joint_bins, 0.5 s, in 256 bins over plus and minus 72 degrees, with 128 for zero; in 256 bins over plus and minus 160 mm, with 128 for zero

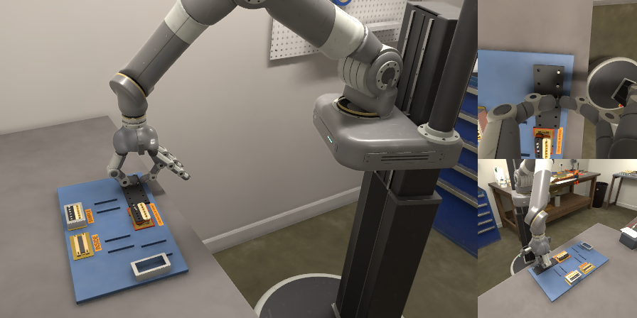R joints -20 52 -32 97 26 48 118, 636 -37 908, 2 0 -100, -95 -30 -2, 5, tips 0 -15 157, 30 124 157, 0 14 160, -30 125 157. Torso joints 855. Base. Camera 514 965 1566, -13 -85 -51, -99 12 4

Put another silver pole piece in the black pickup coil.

128 128 128 128 128 128 128 0 128 131 128 128 128 128 128 124 128 128 128 128 128 128 128 128
